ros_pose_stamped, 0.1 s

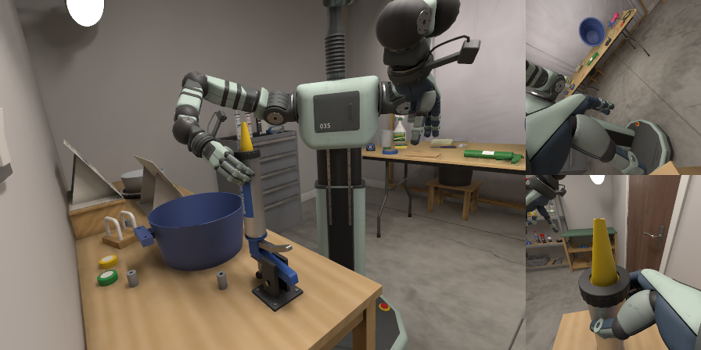R 491 -197 296, -29 71 -64, 93 38 0, 46, tips 13 10 105, 18 69 105, 3 69 105, -11 65 102. L 504 160 359, -1 -1 -100, 87 -49 -1, 81, tips 13 11 103, 20 -89 104, 5 -89 105, -8 -34 56. Base. Camera 1052 17 433, -92 -29 -24, -28 96 -10
right_pose: {position: {x: 0.4908, y: -0.1967, z: 0.2959}, orientation: {x: -0.506, y: -0.752, z: -0.235, w: 0.352}}
right_gripper: {position: 0.0464}
right_thumb: {thumb_x: 0.0128, thumb_y: 0.0100, thumb_z: 0.1045}
right_index: {index_x: 0.0183, index_y: 0.0687, index_z: 0.1053}
right_middle: {middle_x: 0.0030, middle_y: 0.0692, middle_z: 0.1051}
right_ring: {ring_x: -0.0112, ring_y: 0.0654, ring_z: 0.1016}
left_pose: {position: {x: 0.5037, y: 0.1599, z: 0.3592}, orientation: {x: 0.863, y: 0.506, z: -0.007, w: 0.001}}
left_gripper: {position: 0.0806}
left_thumb: {thumb_x: 0.0126, thumb_y: 0.0106, thumb_z: 0.1032}
left_index: {index_x: 0.0197, index_y: -0.0890, index_z: 0.1043}
left_middle: {middle_x: 0.0055, middle_y: -0.0895, middle_z: 0.1053}
left_ring: {ring_x: -0.0084, ring_y: -0.0335, ring_z: 0.0559}
base: {forward: 0.0000, left: 0.0000, turn_left: 0.000}

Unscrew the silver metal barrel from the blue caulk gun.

right_pose: {position: {x: 0.4873, y: -0.1959, z: 0.2958}, orientation: {x: -0.325, y: -0.845, z: -0.147, w: 0.399}}
right_gripper: {position: 0.0315}
right_thumb: {thumb_x: 0.0139, thumb_y: 0.0306, thumb_z: 0.1013}
right_index: {index_x: 0.0177, index_y: 0.0557, index_z: 0.1040}
right_middle: {middle_x: 0.0036, middle_y: 0.0610, middle_z: 0.1033}
right_ring: {ring_x: -0.0108, ring_y: 0.0615, ring_z: 0.1012}
left_pose: {position: {x: 0.5036, y: 0.1599, z: 0.3592}, orientation: {x: 0.863, y: 0.506, z: -0.007, w: 0.001}}
left_thumb: {thumb_x: 0.0126, thumb_y: 0.0103, thumb_z: 0.1033}
left_middle: {middle_x: 0.0056, middle_y: -0.0895, middle_z: 0.1053}
left_ring: {ring_x: -0.0083, ring_y: -0.0334, ring_z: 0.0564}
base: {forward: -0.0001, left: -0.0002, turn_left: 0.000}
